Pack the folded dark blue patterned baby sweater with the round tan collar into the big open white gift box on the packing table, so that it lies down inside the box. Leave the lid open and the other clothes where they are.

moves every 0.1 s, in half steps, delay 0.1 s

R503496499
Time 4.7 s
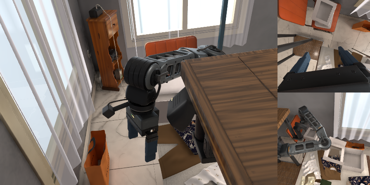C536 R492632358489599488452505588094e553606428

R505500504500498494500
R511504517498494484500e512470502
R516512532496488471500e518452505
R523514547496482460500e515440501
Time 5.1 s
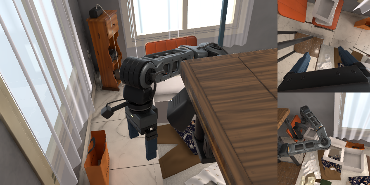C536 R493633361498599487450510586094e554604428

R525520557496478454500e506440496
R529522565498476450500e495440490
R530530572498478454500e494452489
R533538581498480461500e499486497
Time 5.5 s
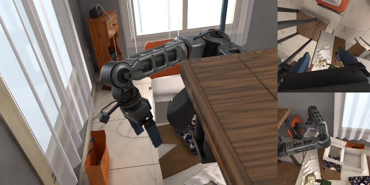C536 R498638374534593487444531577094e555592427

R534548578495494479500
R531558565492512503500
R523560547495526524500
R514554531496534537500
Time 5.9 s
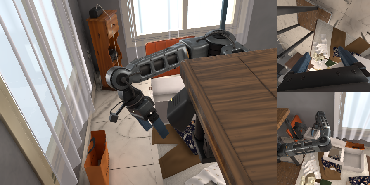C536 R505650389541589482448540575094e561594430

R509544516496534544500
R508536512497534546500
R505534508499532547500
R505532508501532548500
